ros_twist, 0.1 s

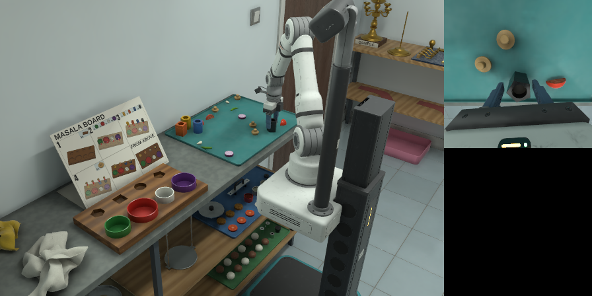R 404 -293 45, 0 0 -100, 8 -100 0, 60. Base. Camera -558 1334 1043, 52 -68 -52, -79 -61 1

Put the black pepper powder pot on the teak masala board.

twist: {linear: {x: 0.000, y: 0.000, z: 0.000}, angular: {x: 0.00, y: 0.00, z: 0.00}}
gripper: {position: 0.034}
cmd_vel: {linear: {x: 0.000, y: 0.000}, angular: {z: 0.00}}
